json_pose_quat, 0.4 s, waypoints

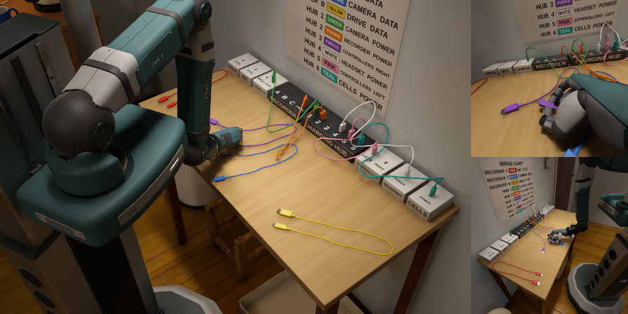R 39 489 7, -51 57 -64, 73 69 3, 1, tips 18 36 106, 18 59 107, 6 45 63. Base. Camera 589 -403 897, -37 63 -68, 89 46 -5
{"arm": {"position": [0.039, 0.489, 0.007], "rotation": [0.382, -0.353, -0.835, -0.178], "gripper": 0.001, "thumb": [0.018, 0.036, 0.106], "index": [0.018, 0.059, 0.107], "middle": [0.006, 0.045, 0.063]}, "base": [0.000, 0.000, 0.000]}

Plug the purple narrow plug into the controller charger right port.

{"arm": {"position": [0.046, 0.487, 0.037], "rotation": [0.278, -0.280, -0.903, -0.167], "gripper": 0.000, "thumb": [0.018, 0.042, 0.103], "index": [0.019, 0.053, 0.104], "middle": [0.006, 0.046, 0.061]}}
